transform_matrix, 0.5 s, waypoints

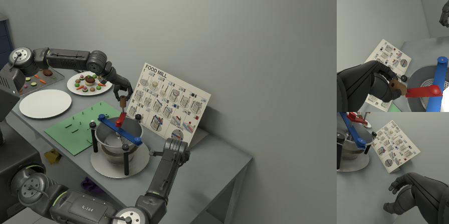R 514 -361 186, 0 1 -100, 90 43 0, 30, tips 12 18 105, 20 60 106, 6 60 106, -8 34 55, -18 33 50. L 585 0 280, -4 -3 -100, -87 50 2, 19, tips 13 -22 104, 20 -53 105, 5 -54 105, -9 -36 47, -18 -35 43. Base. Camera -152 -850 1063, 62 50 -60, 66 -75 5
right matrix: -0.429 0.903 -0.001 0.514 0.903 0.429 0.008 -0.361 0.008 0.002 -1.000 0.186; gripper: 0.030; thumb: 0.012 0.018 0.105; index: 0.020 0.060 0.106; middle: 0.006 0.060 0.106; ring: -0.008 0.034 0.055; little: -0.018 0.033 0.050
left matrix: -0.496 -0.867 -0.038 0.585 -0.867 0.497 -0.033 0.000 0.048 0.016 -0.999 0.280; gripper: 0.019; thumb: 0.013 -0.022 0.104; index: 0.020 -0.053 0.105; middle: 0.005 -0.054 0.105; ring: -0.009 -0.036 0.047; little: -0.018 -0.035 0.043
base: 0.000 0.000 0.000

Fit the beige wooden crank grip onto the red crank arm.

right matrix: -0.429 0.903 -0.001 0.514 0.903 0.429 0.008 -0.362 0.008 0.002 -1.000 0.187; thumb: 0.012 0.017 0.105; ring: -0.008 0.034 0.054
left matrix: -0.496 -0.868 -0.038 0.585 -0.867 0.497 -0.033 0.000 0.047 0.017 -0.999 0.265; gripper: 0.005; thumb: 0.013 -0.034 0.102; index: 0.019 -0.049 0.104; middle: 0.005 -0.046 0.102
